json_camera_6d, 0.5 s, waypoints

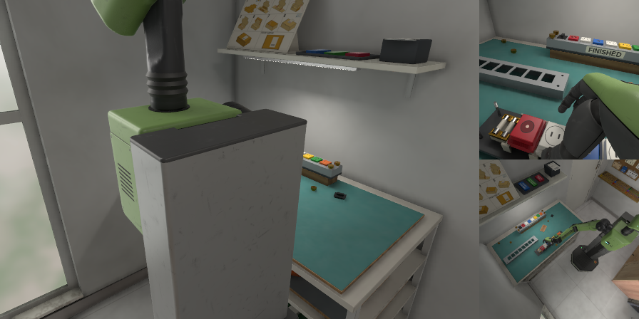R -65 47 1328, -32 65 69, 75 -27 60, 39, tips 15 10 124, 16 84 126, 7 44 77, -10 40 66. Base. Camera 1483, 1 -92 -40
{"arm": {"position": [-0.065, 0.047, 1.328], "rotation": [-0.577, -0.709, 0.404, 0.751, -0.267, 0.604], "gripper": 0.039, "thumb": [0.015, 0.010, 0.124], "index": [0.016, 0.084, 0.126], "middle": [0.007, 0.044, 0.077], "ring": [-0.010, 0.040, 0.066]}, "base": [0.000, 0.000, 0.000]}

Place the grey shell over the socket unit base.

{"arm": {"position": [-0.065, 0.047, 1.328], "rotation": [-0.580, -0.709, 0.401, 0.744, -0.260, 0.616], "gripper": 0.096, "thumb": [0.015, -0.012, 0.123], "index": [0.023, 0.105, 0.125], "middle": [0.006, 0.106, 0.125], "ring": [-0.010, 0.040, 0.066]}, "base": [0.000, 0.000, 0.001]}
